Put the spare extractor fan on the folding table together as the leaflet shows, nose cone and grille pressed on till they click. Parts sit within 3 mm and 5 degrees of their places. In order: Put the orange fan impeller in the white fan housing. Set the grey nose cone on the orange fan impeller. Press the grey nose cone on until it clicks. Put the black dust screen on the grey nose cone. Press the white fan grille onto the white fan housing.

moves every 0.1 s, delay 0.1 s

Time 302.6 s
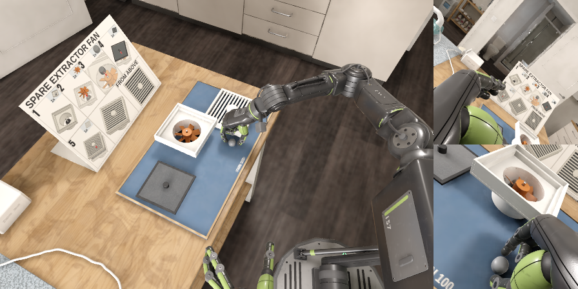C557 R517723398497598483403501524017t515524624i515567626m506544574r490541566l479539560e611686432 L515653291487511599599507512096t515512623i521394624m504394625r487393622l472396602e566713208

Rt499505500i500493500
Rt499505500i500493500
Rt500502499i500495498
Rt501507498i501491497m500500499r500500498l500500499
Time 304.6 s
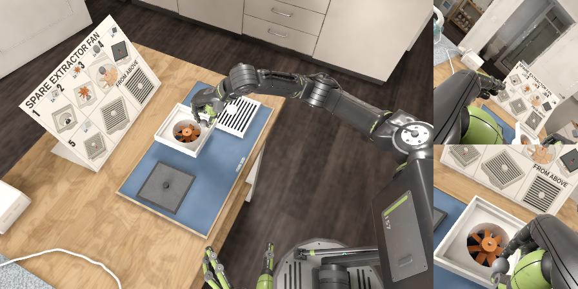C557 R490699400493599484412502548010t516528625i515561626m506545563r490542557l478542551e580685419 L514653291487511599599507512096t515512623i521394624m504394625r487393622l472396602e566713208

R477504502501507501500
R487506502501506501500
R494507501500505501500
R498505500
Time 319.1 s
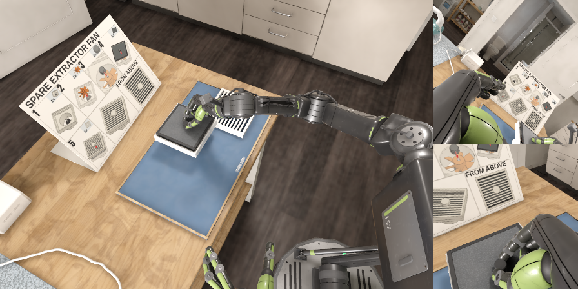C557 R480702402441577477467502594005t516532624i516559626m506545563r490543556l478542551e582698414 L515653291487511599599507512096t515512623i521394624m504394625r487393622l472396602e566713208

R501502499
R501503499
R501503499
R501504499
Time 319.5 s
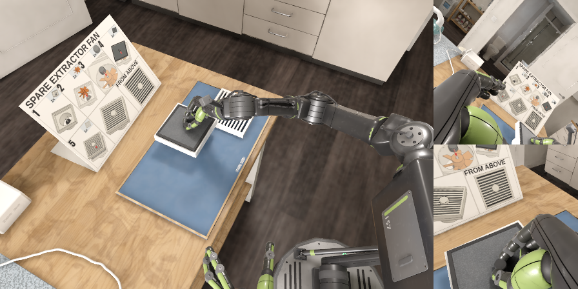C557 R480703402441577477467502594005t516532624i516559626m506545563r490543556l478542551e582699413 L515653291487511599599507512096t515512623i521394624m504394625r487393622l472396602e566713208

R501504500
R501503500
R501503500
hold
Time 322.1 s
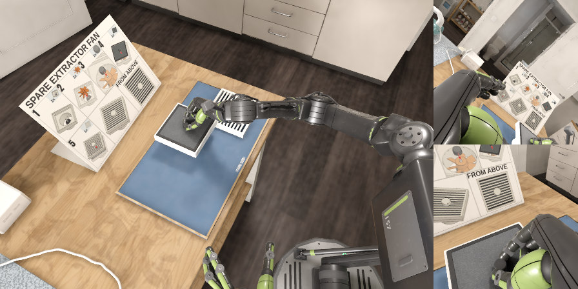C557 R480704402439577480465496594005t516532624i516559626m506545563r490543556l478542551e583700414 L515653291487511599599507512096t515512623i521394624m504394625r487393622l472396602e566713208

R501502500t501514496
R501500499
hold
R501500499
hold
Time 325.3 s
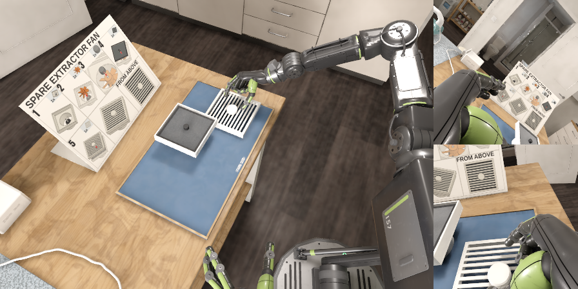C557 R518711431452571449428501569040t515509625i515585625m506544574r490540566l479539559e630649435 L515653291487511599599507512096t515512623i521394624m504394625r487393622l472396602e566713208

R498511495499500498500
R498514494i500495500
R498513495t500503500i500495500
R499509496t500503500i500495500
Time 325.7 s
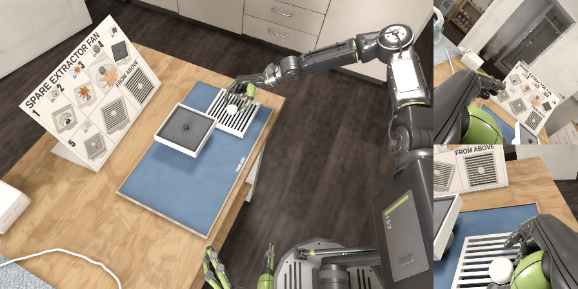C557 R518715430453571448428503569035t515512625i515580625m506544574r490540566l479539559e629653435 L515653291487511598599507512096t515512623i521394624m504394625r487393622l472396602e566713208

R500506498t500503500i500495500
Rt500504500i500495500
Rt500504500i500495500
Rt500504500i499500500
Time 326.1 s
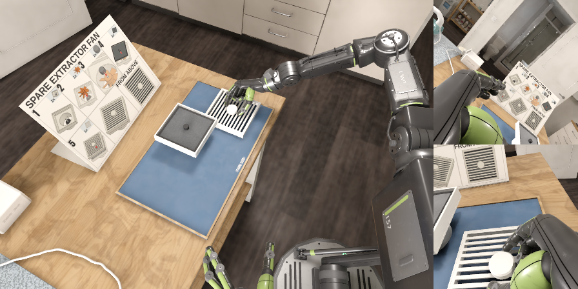C557 R517719429453571448428503569029t515516625i515575625m506544574r490540566l479539559e629657436 L515653291487511599599507512096t515512623i521394624m504394625r487393622l472396602e566713208

Rt500505500i500501500
Rt500505500
Rt500505500
Rt500505500
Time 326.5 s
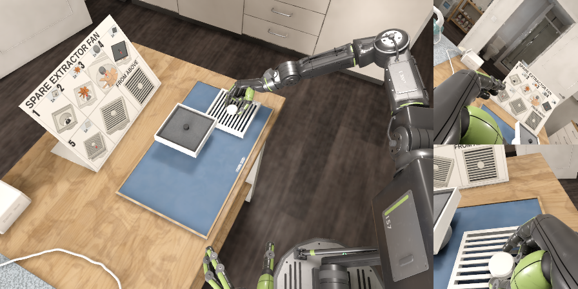C557 R517719429453571448428503569023t515521625i515574626m507544574r490540566l479539559e629657436 L515653291487511598599507512096t515512623i521394624m504394625r487393622l472396602e566713208

Rt500502500i500498500
Rt500505499i500493499m500500499r500500499l500500499
R500498499t500507498i500491499m500500497r500500497l500500497
R500497499t500508498i501491499
R501491500t501509498m500500497r500500497
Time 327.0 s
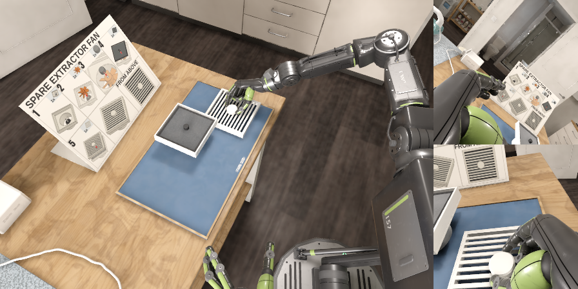C557 R517719429453571448428503569019t515524624i515573625m507544572r490540564l479539557e629657436 L515653291487511599599507512096t515512623i521394624m504394625r487393622l472396602e566713208

R503484502m500500497r500500497l501501498
R504476503i501491498m500500497l501501498
R504468504t501510498i501490498m500500497r500500497l500501498
R504459505t501511498i501488498m500500497r500500497l500500498
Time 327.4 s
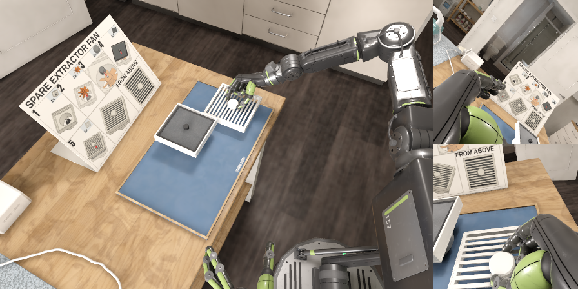C557 R518711431453571448428503569019t515524624i515572626m507544569r490540561l479540555e629651435 L515653291487511599599507512096t515512623i521394624m504394625r487393622l472396602e566713208

R500453502t501513497i501487497m500500497l500500498
R488460492t501515497i501486497m500500497r500501498l500501498
R475472482t502518496i502483496m500500497l500501498e482496500
R470487478m500501498r499501499e474499501
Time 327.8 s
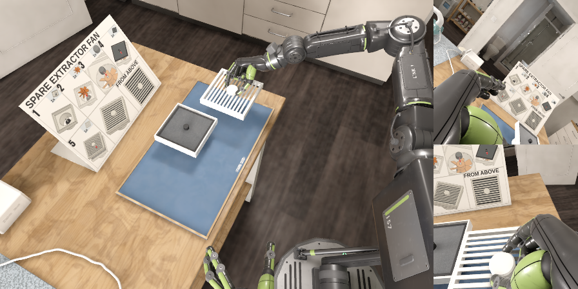C557 R515694429453572448428502569018t515524624i514572625m507544565r490541558l479541552e631645434 L515653291487511598599507512096t515512623i521394624m504394625r487393622l472396602e566713208

R471497478r499501499e471494499
R472500478500501501500m500501499e467479493
R468501473
R463503468500500502500t501517495r500501499
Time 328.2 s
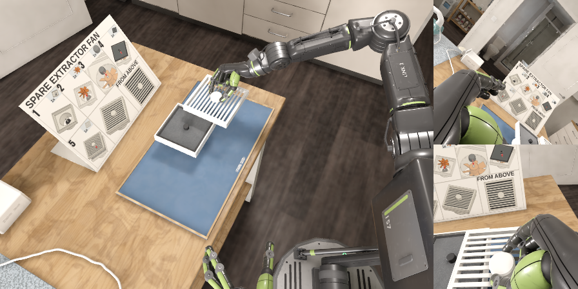C557 R504693421453572449428503569019t515525625i515572625m507545563r490542557l478541551e618640432 L515653292487511598599507512096t515512623i521394624m504394625r487393622l472396602e566713208

R462504467
R465504470
R473502478e468498487
R480501484500500501500e476498489
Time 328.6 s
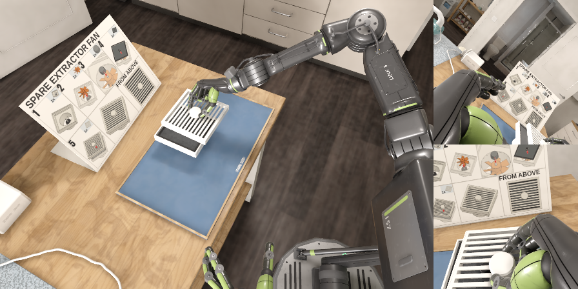C557 R486697406453571448428502570019t515525624i515572625m507545563r490542556l478541551e599634425 L514653291487511598599507512096t515512623i521394624m504394625r487393622l472396602e566713208

R486499488e483501493
R491499491
R496499495
hold
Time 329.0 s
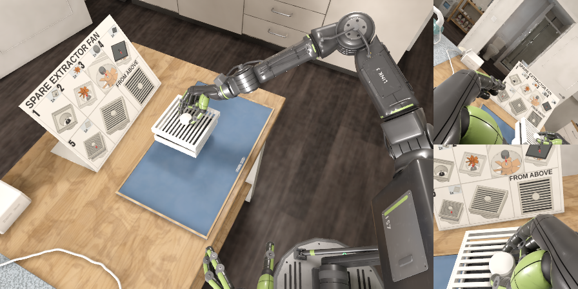C557 R480697402452571448428502569019t515525624i515572625m507545563r490542556l478541551e591634422 L515653291487511599599507512096t515512623i521394624m504394625r487393622l472396602e566713208

hold
hold
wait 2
R500499498501499500500
R500499496501498500500
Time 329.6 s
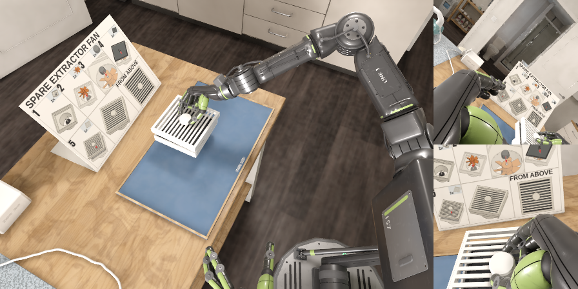C557 R480697402452571448428502570019t515525624i515572625m507545563r490542556l478541551e590634422 L515653291487511599599507512096t515512623i521394624m504394625r487393622l472396602e566713208

R500499496501498500500
R500499497501498500500
R501499498
Rt500517496
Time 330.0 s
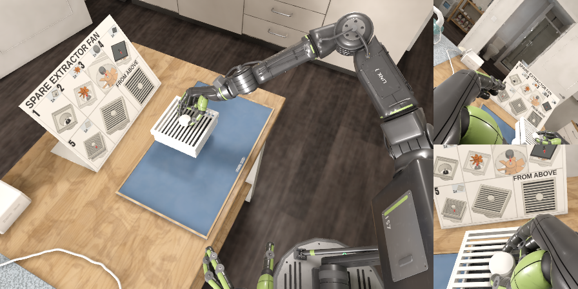C557 R479698401454572448426501567019t515525624i515572625m507545563r490542556l478541551e589633421 L515653291487511599599507512096t515512623i521394624m504394625r487393622l472396602e566713208

hold
hold
R501500499
R501501499500501500500
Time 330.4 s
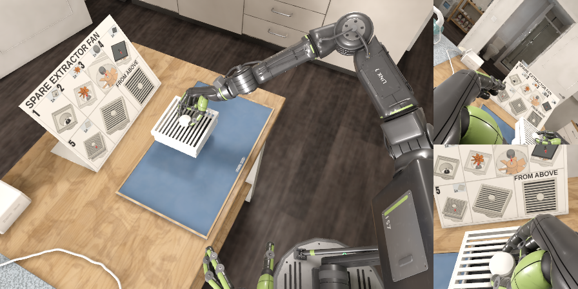C557 R480698401454572448426501567019t514524624i515572625m507545563r490542556l478541551e589633421 L515653291487511599599507512096t515512623i521394624m504394625r487393622l472396602e566713208

R502503499
R502504499
R501503499
R501503499
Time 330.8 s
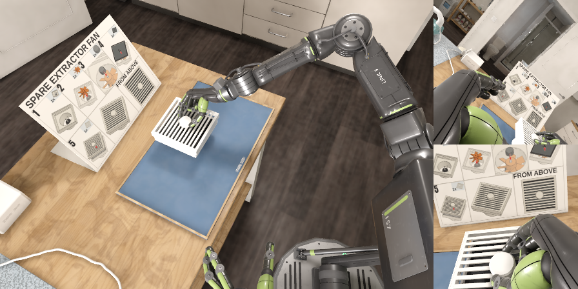C557 R480699400453572448426501568019t514524624i515572625m507545563r490542556l478541551e589635422 L515653291487511599599507512096t515512623i521394624m504394625r487393622l472396602e566713208

R501504499
R501504499
hold
hold
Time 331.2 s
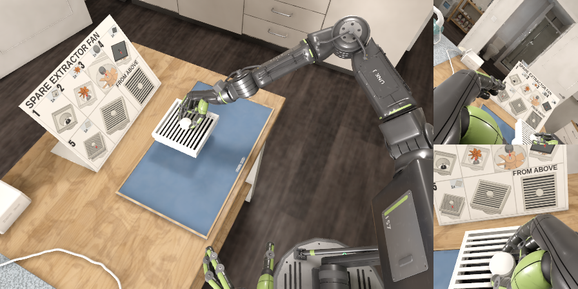C557 R480702401453572448427501568019t514525624i515572625m507545563r490542556l478541551e589637423 L515653291487511599599507512096t515512623i521394624m504394625r487393622l472396602e566713208

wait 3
R501499498
hold
hold
R501504497
R500509496
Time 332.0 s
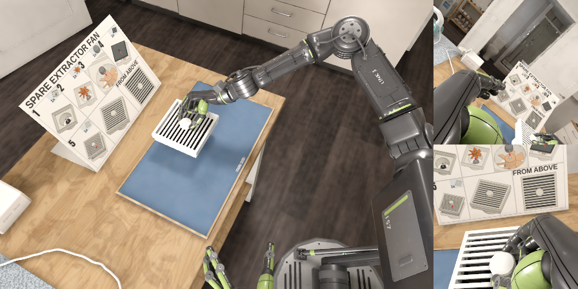C557 R480702400453572448427501568019t514525624i515572625m507545563r490542556l478541551e589637423 L515653291487511599599507512096t515512623i521394624m504394625r487393622l472396602e566713208

R499512496
R498515496
R498517495
R498517496
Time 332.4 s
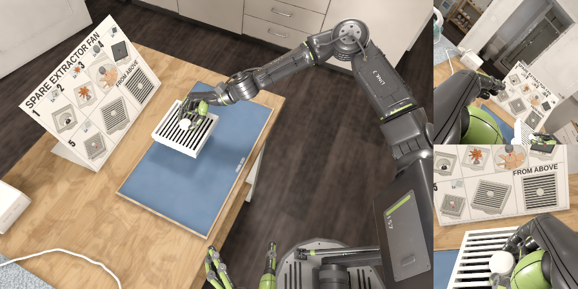C557 R480703400452571448427500568018t517526624i515573625m507545563r490542556l478541551e589640423 L516653291487511599599507512096t515512623i521394624m504394625r487393622l472396602e566713208

R498517496
R498516496
R499510496
R500504497
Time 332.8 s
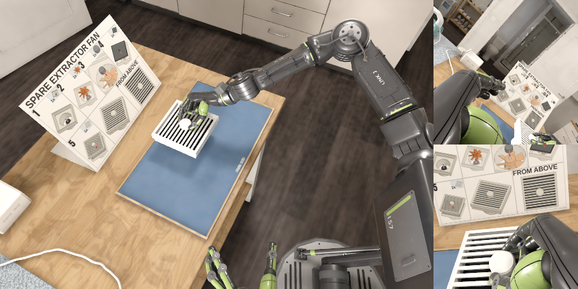C557 R480703400452571448427500568018t517526624i515573625m507545563r490542556l478541551e589641424 L516653291487511599599507512096t515512623i521394624m504394625r487393622l472396602e566713208

R500499498
R501495499t500515496
R502494498
R501495498
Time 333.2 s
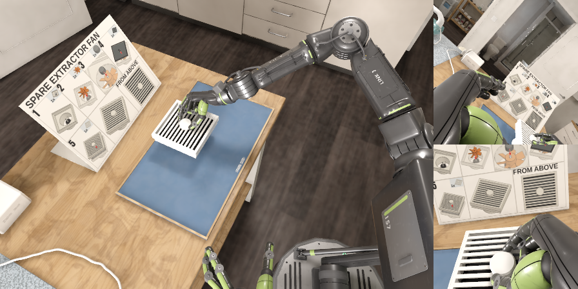C557 R479702400454572448426501568018t515525624i514573625m507545563r490542556l478541551e589638423 L514653291487511598599507512096t515512623i521394624m504394625r487393622l472396602e566713208

hold
Rt503516496
hold
R502497499
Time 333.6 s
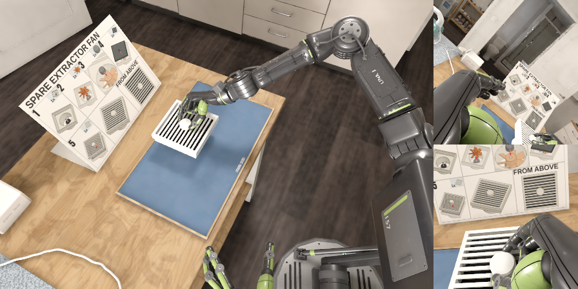C557 R480702400454572448426501568018t514525624i514573625m507545563r490542556l478541551e589637423 L515653291487511598599507512096t515512623i521394624m504394625r487393622l472396602e566713208

R501498499
R501499499
hold
hold
Rt501508498i501491498
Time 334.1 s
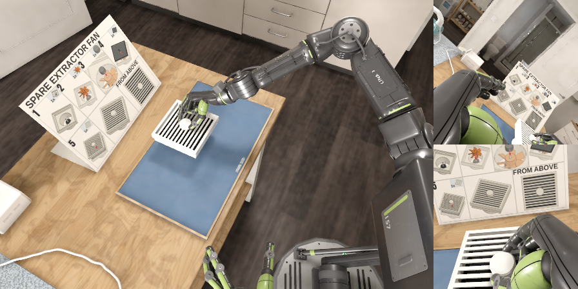C557 R480702400453572448427501568018t515525624i514573625m507545563r490542556l478541551e589638423 L515653291487511599599507512096t515512623i521394624m504394625r487393622l472396602e566713208

R502499498t499500500i500499500
Rt500498500i500502500
R501497499t500496500i500503500
R501492499t501487500i501509500m500499503r500499502l500499502
R501486499t500477500i501522499m500499507r500497503l501497503
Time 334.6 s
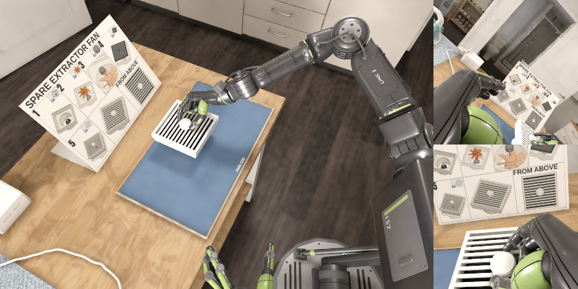C557 R480701400453572448426501568023t515522624i514576625m507545563r490542556l478541551e589638423 L515653291487511598599507512096t515512623i521394624m504394625r487393622l472396602e566713208

R503480498t500477500i501520500m500498507r500499506l500498505
R507474497i500512500m500499507r500499504l500499503
R515467495i500502500m500500505r500500503l500500502
R523462492r500500502l501500502e524474496
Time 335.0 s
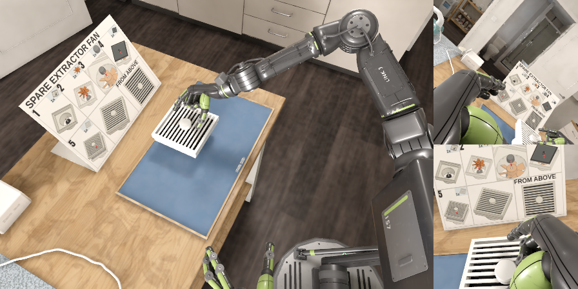C557 R481692400453572448427501568057t515498624i515598626m507543571r490540562l478539556e591631421 L515653291487511599599507512096t515512623i521394624m504394625r487393622l472396602e566713208

R530462490r500500502
R534466488m500500501r500500502
R533472488r500500502l500500502
R529476489r500500502
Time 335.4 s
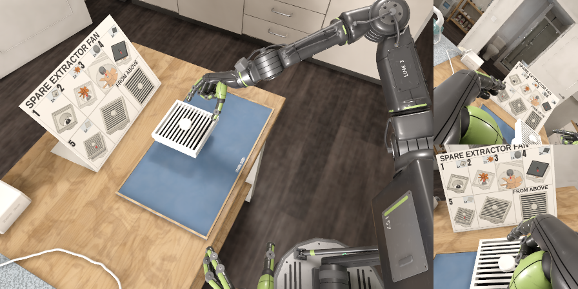C557 R493678396453572449427501568058t515497624i515597625m507543574r490540564l479539557e605622422 L515653291487511599599507512096t515512623i521394624m504394625r487393622l472396602e566713208

R523481491
R517487494
R510493496
hold
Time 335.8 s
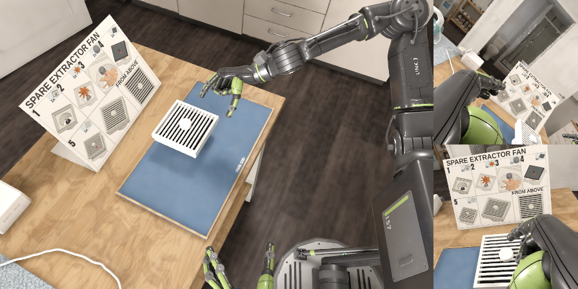C557 R503670393453572449427501568058t515497624i515597625m507543574r490540566l479539559e616621423 L515653291487511599599507512096t515512623i521394624m504394625r487393622l472396602e566713208

R501499499
hold
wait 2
R501498499
R501498500
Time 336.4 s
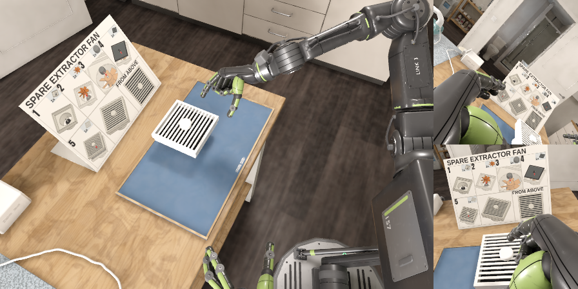C557 R504669393454572449426501568058t515497624i515597625m507543574r490540566l479539559e616621423 L515653291487511599599507512096t515512623i521394624m504394625r487393622l472396602e566713208

hold
hold
hold
hold
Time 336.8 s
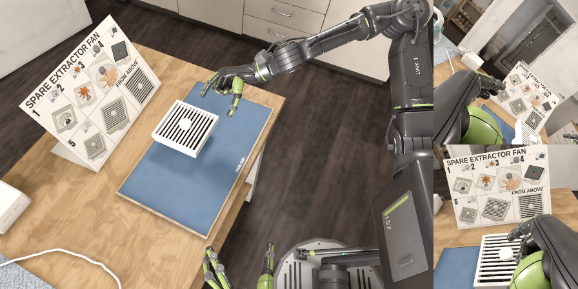C557 R504669393454572449426501568058t515497624i515597625m507543574r490540566l479539559e616621423 L515653291487511599599507512096t515512623i521394624m504394625r487393622l472396602e566713208

hold
hold
hold
hold
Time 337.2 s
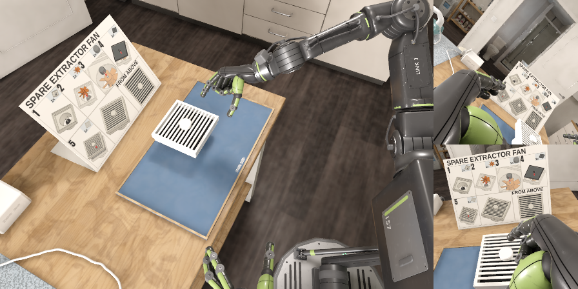C557 R504669393454572449426501568058t515497624i515597625m507543574r490540566l479539559e616621423 L515653291487511599599507512096t515512623i521394624m504394625r487393622l472396602e566713208

hold
hold
hold
hold
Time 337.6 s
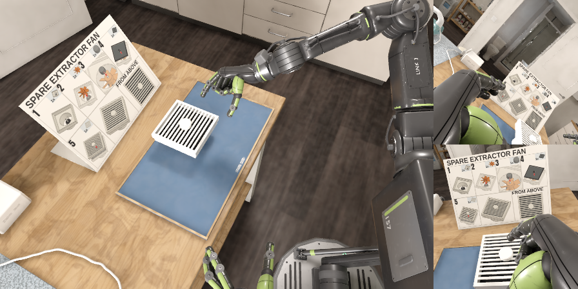C557 R504669393454572449426501568058t515497624i515597625m507543574r490540566l479539559e616621423 L515653291487511599599507512096t515512623i521394624m504394625r487393622l472396602e566713208

done
